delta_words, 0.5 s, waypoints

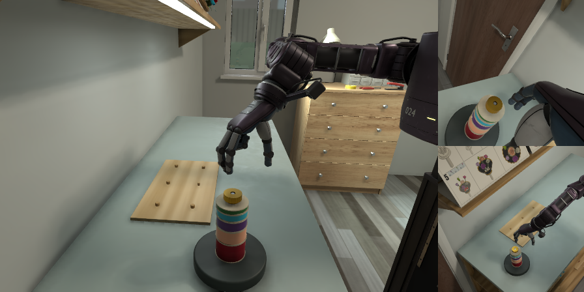R 59 206 432, 5 99 -15, -93 0 -37, 70, tips 12 -2 104, 20 80 105, 5 81 105, -8 34 55, -18 33 50. Base. Camera 397, 1 37 93, 100 -2 0

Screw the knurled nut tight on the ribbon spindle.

R right 54 up 2 away 80 tipnear 16 ccw 3 tipright 7 close 1t500500500i500500500m500500500r500500500l500500499 B500500500
